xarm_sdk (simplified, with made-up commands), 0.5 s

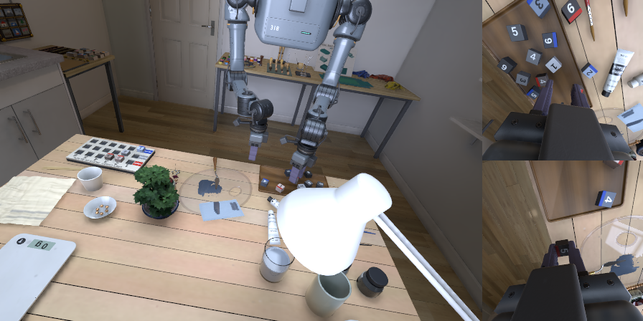R 409 -75 72, 0 0 -100, 100 -4 0, 24. L 506 102 71, 0 0 -100, 82 -57 0, 38. Base. Camera 1199 -117 616, -80 0 -59, -10 99 13
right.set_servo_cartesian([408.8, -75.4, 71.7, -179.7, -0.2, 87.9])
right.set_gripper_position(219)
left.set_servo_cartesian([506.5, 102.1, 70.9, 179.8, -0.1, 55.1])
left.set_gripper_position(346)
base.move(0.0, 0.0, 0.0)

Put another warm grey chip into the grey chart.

right.set_servo_cartesian([407.7, -132.5, 71.3, -179.8, 0.3, 87.4])
right.set_gripper_position(0)
left.set_servo_cartesian([525.0, 52.0, 70.6, 179.8, -0.1, 54.7])
base.move(0.0, -0.1, 0.0)
